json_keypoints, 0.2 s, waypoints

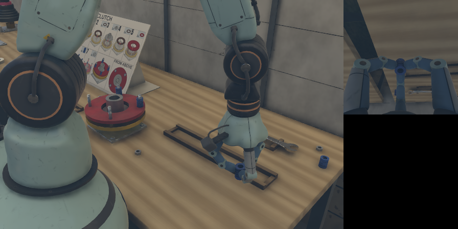R 254 -221 115, 6 -3 -100, 59 81 1, 17, tips 0 -17 131, 14 8 132, -14 7 132. Base. Camera -217 -504 544, 61 63 -48, 72 -70 0
{"arm": {"points": [246.7, -217.1, 234.6, 243.2, -235.4, 114.6, 264.8, -205.9, 115.1], "thumb": [0.0, -17.2, 131.3], "index": [14.1, 7.7, 131.6], "middle": [-13.7, 7.5, 132.1]}, "base": [0.0, 0.0, 0.000]}

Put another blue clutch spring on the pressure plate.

{"arm": {"points": [238.6, -175.4, 286.2, 244.5, -188.6, 166.5, 257.6, -171.0, 167.3], "thumb": [0.0, -12.8, 129.0], "index": [6.6, 3.9, 127.0], "middle": [-5.8, 3.7, 127.3]}, "base": [0.0, 0.2, 0.000]}
